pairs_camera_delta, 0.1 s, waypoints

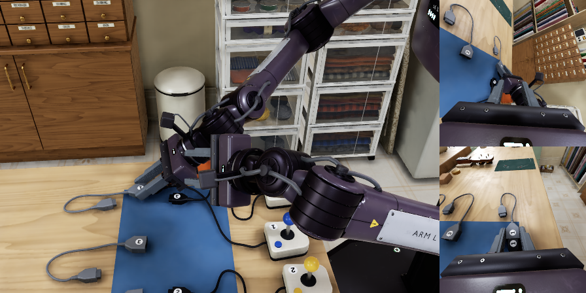R -159 84 905, -79 56 25, -19 -61 77, 29. L -46 36 761, -66 -1 75, 1 -100 0, 38. Camera 648, 0 -78 -62

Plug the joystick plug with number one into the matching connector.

R: position x=+0 y=+0 z=+0 rotation rx=-0.3 ry=+0.2 rz=+0.0 grip=+15 | L: position x=+0 y=+0 z=+0 rotation rx=+0.2 ry=+0.0 rz=-0.1
